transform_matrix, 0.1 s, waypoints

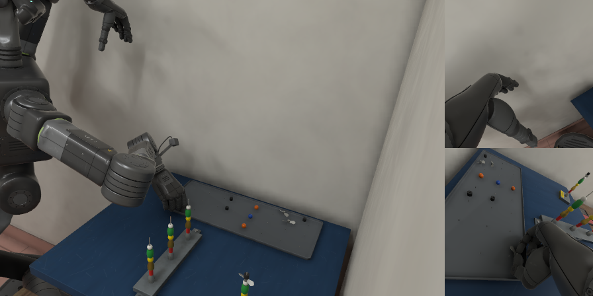R 377 -346 5, 17 3 -99, 21 -98 0, 0, tips 18 35 106, 19 53 108, 7 44 68, -10 41 61, -21 40 55. L 299 -96 468, 1 10 -99, -85 -52 -6, 96, tips 15 12 123, 21 -106 124, 4 -106 125, -13 -107 122, -28 -104 102. Base. Camera -30 -1172 693, 50 74 -45, 84 -54 6
right matrix: 0.963 0.212 0.168 0.377 0.209 -0.977 0.035 -0.346 0.172 0.001 -0.985 0.005; gripper: 0.000; thumb: 0.018 0.035 0.106; index: 0.019 0.053 0.108; middle: 0.007 0.044 0.068; ring: -0.010 0.041 0.061; little: -0.021 0.040 0.055
left matrix: 0.525 -0.851 0.008 0.299 -0.847 -0.521 0.104 -0.096 -0.084 -0.061 -0.995 0.468; gripper: 0.096; thumb: 0.015 0.012 0.123; index: 0.021 -0.106 0.124; middle: 0.004 -0.106 0.125; ring: -0.013 -0.107 0.122; little: -0.028 -0.104 0.102
base: 0.000 0.000 0.000

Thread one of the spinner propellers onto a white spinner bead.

right matrix: 0.962 0.222 0.161 0.375 0.218 -0.975 0.042 -0.350 0.167 -0.005 -0.986 0.015; thumb: 0.018 0.038 0.105; index: 0.020 0.051 0.107; middle: 0.007 0.044 0.067; ring: -0.010 0.040 0.061
left matrix: 0.525 -0.851 0.009 0.299 -0.847 -0.521 0.105 -0.095 -0.085 -0.063 -0.994 0.469
